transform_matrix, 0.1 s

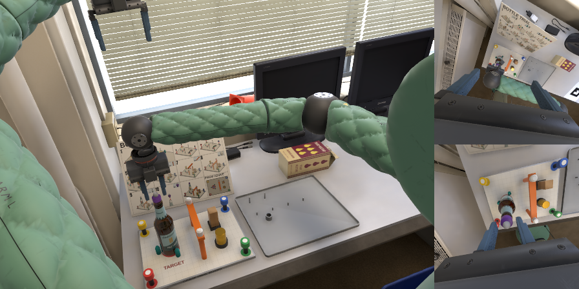R 772 155 1004, 0 0 -100, -14 -99 0, 40. L 897 107 1414, 0 0 -100, 0 -100 0, 110. Base. Camera 67 251 1585, 77 -34 -54, -46 -88 -10
right matrix: 0.990 -0.141 0.003 0.772 -0.141 -0.990 0.003 0.155 0.003 -0.003 -1.000 1.004; gripper: 0.040
left matrix: 1.000 0.000 -0.002 0.897 0.000 -1.000 0.001 0.107 -0.002 -0.001 -1.000 1.414; gripper: 0.110
base: 0.000 0.000 0.000

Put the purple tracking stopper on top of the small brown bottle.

right matrix: 0.990 -0.141 0.002 0.770 -0.141 -0.990 0.003 0.150 0.002 -0.003 -1.000 1.042
left matrix: 1.000 0.000 -0.002 0.897 0.000 -1.000 0.000 0.107 -0.002 0.000 -1.000 1.414
